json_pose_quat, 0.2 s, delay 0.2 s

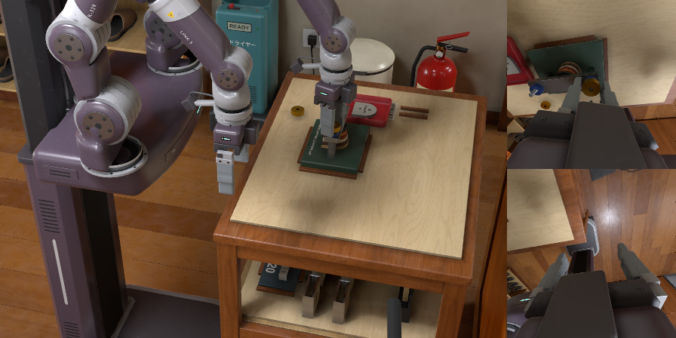R 299 -175 194, -1 0 -100, 0 -100 0, 94. L 437 140 115, 0 0 -100, -33 -94 0, 38. Base. Camera 659 -1408 1162, -20 77 -60, 97 25 -1
{"right": {"position": [0.299, -0.175, 0.194], "rotation": [0.001, 1.000, 0.000, -0.003], "gripper": 0.094}, "left": {"position": [0.437, 0.140, 0.115], "rotation": [0.001, 0.986, -0.166, -0.001], "gripper": 0.038}, "base": [0.000, 0.000, 0.000]}

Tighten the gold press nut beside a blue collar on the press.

{"left": {"position": [0.437, 0.140, 0.114], "rotation": [0.000, 0.949, 0.315, -0.001]}}
